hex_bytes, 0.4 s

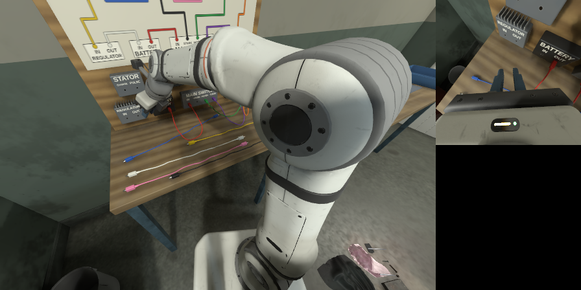R -262 294 475, -57 77 29, 45 -1 90, 20. Base. Camera 1255, 0 70 71, 100 0 0

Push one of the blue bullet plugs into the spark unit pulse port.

7886BF89BA3E7EC54CD20800800800
